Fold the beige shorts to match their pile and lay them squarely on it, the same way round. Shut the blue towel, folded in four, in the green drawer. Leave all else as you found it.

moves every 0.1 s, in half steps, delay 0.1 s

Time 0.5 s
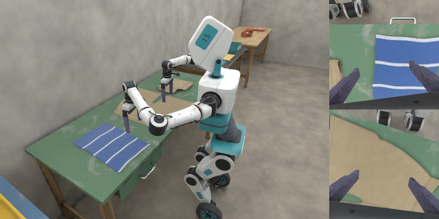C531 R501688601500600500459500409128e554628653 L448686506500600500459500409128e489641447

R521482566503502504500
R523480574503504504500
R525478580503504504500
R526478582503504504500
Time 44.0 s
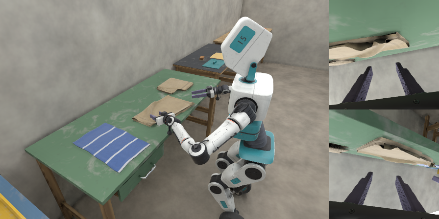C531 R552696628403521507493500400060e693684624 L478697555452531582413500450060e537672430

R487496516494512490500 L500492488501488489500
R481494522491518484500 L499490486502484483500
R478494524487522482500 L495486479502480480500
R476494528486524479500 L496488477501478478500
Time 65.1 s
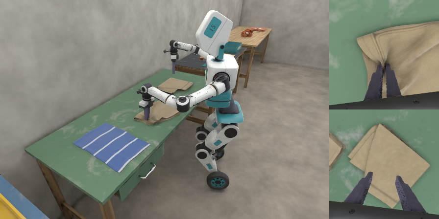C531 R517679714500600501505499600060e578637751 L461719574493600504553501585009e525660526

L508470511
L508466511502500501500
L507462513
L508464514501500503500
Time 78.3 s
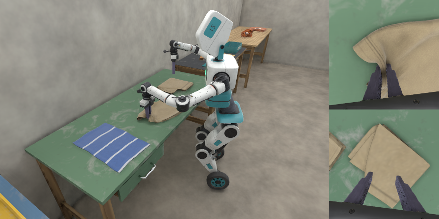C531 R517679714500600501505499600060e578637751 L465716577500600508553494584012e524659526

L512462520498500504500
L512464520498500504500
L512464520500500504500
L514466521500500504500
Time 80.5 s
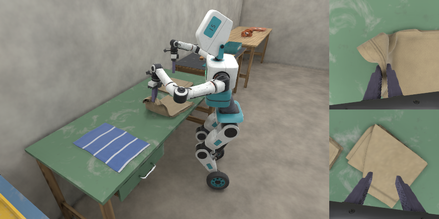C531 R517679717499600501509499600060e580636752 L475689594487599502554505584012e521644530

R501500510501504503500e508506502 L526472544497500505500e492454523
R501498510501504503500 L526476544495500504500e493458530
R501498510500504500500 L528482545494500503500e492464536
R501500510500506500500 L530484546493500505500e492466539
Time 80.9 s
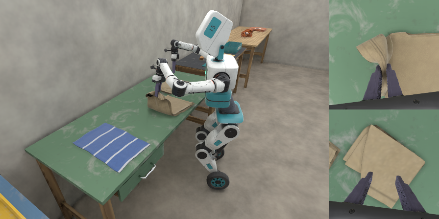C531 R518679719497600502512499599060e581637752 L481683603483598499553510584012e519635536

R503502511502506501500 L530486546493500508500e496460541
R501500510501504503500 L530488546494500506500e497466544
R501498510501504503500 L530492546494500506500e496474550
R501500510500504500500 L529500548493500505500e499468552
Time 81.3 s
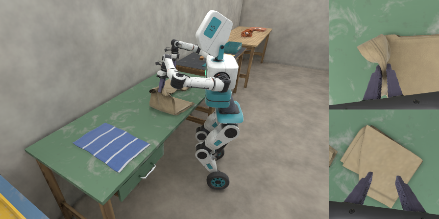C531 R518679721496600502516498599060e583637753 L488680614478597494552518583012e518627545

R501500510500504500500 L530506546494500503500e501470553
R501500510501504503500 L528514545494500503500
R501498510501506503500 L526522544494500503500
R501500510 L527526542494500503500
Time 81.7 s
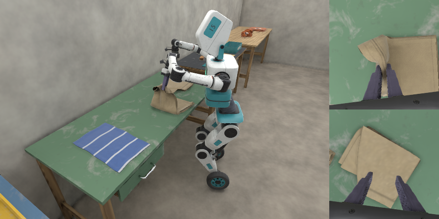C531 R518679723496600503519498598060e585637753 L493680623475596489552523582012e517622557

R501500510502504501500 L525530541494500503500
R501500510502506501500 L525532538495500502500
R501498510 L525532538495500502500
R501498510499504502500 L525532538495500502500
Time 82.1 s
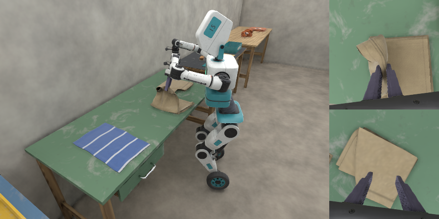C531 R519678726495600504523498597060e586637754 L500688633473595483551530581012e517624570

R501500510501506503500 L525534538495500502500
R501500510 L523536538495500502500
R501500510500504500500 L520538534
R501500510499504502500 L519536531497500501500
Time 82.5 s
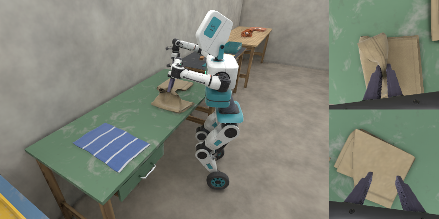C531 R519678728493600504527498596060e587637754 L505696641472593478550534579012e519627582

R502500508501504503500 L516532525496500500500
L511522517497500501500
R501498503500502500500 L506514510499500502500
hold
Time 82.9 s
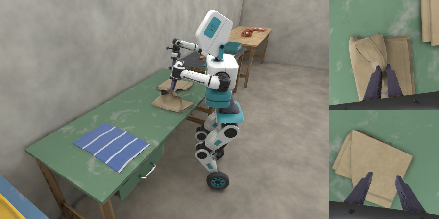C531 R520678730492600504529498596060e589638755 L509702647472593475550537578012e521631590

R500500500
hold
hold
hold
L503500504
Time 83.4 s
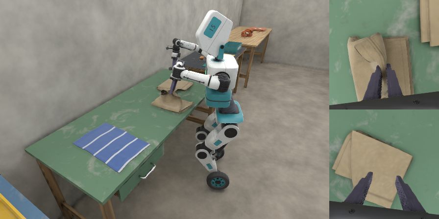C531 R519678730493600504530498595060e589638755 L509703647471592475550537578012e522632590

L506502510501500498500
L511506517504500497500
L514510524507500499500
L517512527508500498500
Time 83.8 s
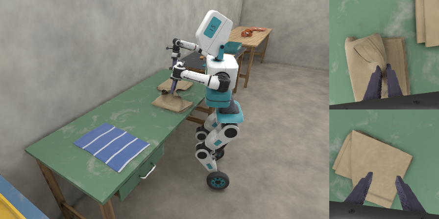C531 R519678730493600504530498595060e589638755 L511704650472593476550535579012e522632592

L519512531508500498500
L518512530508500498500
L515510526508500498500
L511506517
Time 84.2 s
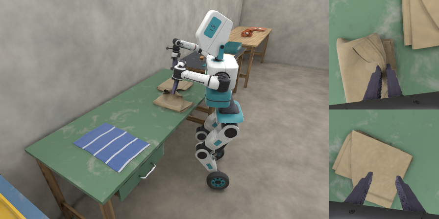C531 R520678730493600504530498595060e589638755 L515707657474595482550530581012e523634595

L508504511503502499500
L503502506503502499500
hold
hold
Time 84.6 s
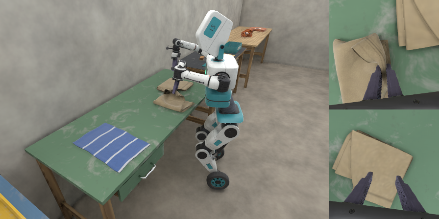C531 R519678730493600504530498595060e589638755 L516708659474595484551527581012e524635596

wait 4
L503500504501498498540
L505500507505498496540
L510502515509500491540
L514502521513500489540
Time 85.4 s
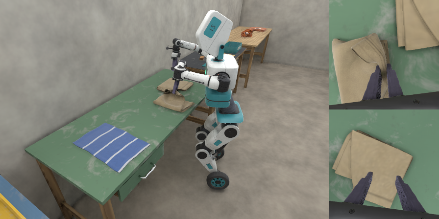C531 R519678730493600504530498595060e589638755 L516708660476596485551525582023e523635595

L514502524516500488530
L514502524516500488500
L511502517512500491500
L506500510508500493500
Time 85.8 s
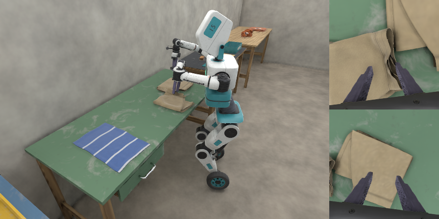C531 R519678730493600504530498595060e589638755 L520708665484599496553512584069e522638593

L503500504
hold
L502500501
hold
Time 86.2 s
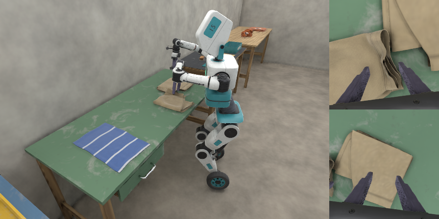C531 R519678730493600504530498595060e589638755 L520709666488599500553507585075e521639591

hold
L499500502501500498487
L496500503504500497500
L495500504506500497500
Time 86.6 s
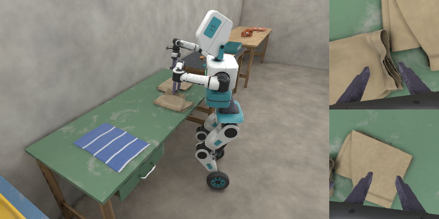C531 R520678730493600504530498595060e589638755 L520708666488599500553506585075e521639591

L496500507507500495500
L495500509509500491500
L494500511512500491500
L498500512514500492500
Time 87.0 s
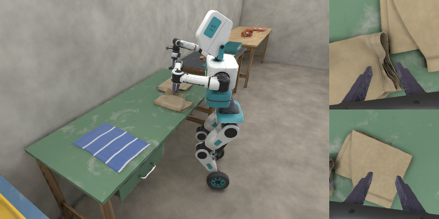C531 R520678730493600504530498595060e589638755 L519709668492600506553499585062e520640589

L500502512514500492500
L502500513512500491500
L504500514512500491500
L505502512514500492500
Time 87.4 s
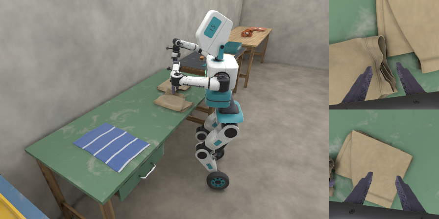C531 R519678730493600504530498595060e589638755 L519709670499599516553487584062e519643585

L507502513514500492500
L508502515514500492500
L510504519514500492500
L510506519514500492500
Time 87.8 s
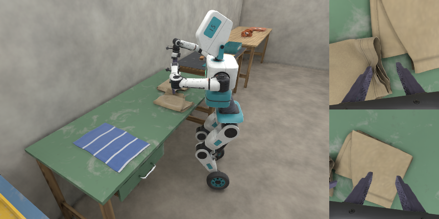C531 R519678730493600504530498595060e589638755 L521709674506596526551475582062e518647581

L510508519514500492500
L509512516511500492500
L509516516510500494500
L507514513507500495500
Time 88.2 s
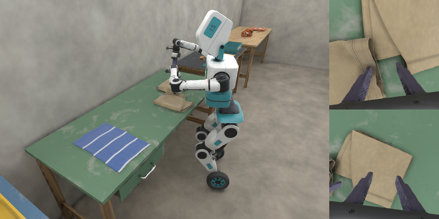C531 R519678730493600504530498595060e589638755 L523711678512593535549464579062e518652579

L505510507505500496500
hold
hold
hold
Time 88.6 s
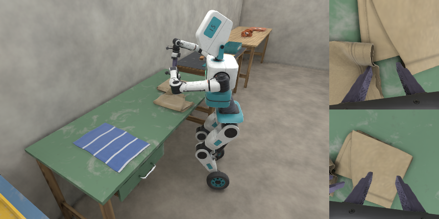C531 R519678730493600504530498595060e589638755 L524713679514591538548460578062e518655578

hold
L501502503
L501506503502500501500
L503510504
L502510501
L502508501
